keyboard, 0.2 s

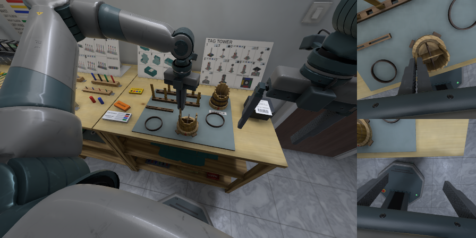R 249 276 192, 0 100 0, 93 0 -38, 128. L 12 384 405, 0 100 -1, 91 0 -40, 4. Base. Camera 521, 0 76 65, 100 0 0

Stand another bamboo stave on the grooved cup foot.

L> d1 f1 s2 x4
